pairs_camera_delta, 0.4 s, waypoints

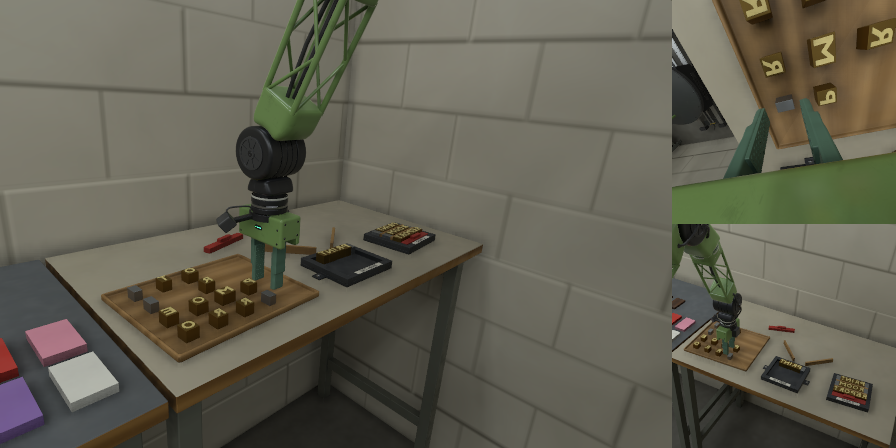R -128 108 769, -8 95 30, -77 -25 59, 41. Base. Camera 395, 8 -95 -30

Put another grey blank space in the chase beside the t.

position x=-2 y=+23 z=+7 rotation rx=+0.0 ry=+0.1 rz=+0.1 | base forward=+0 left=+0 turn_left=+0.0
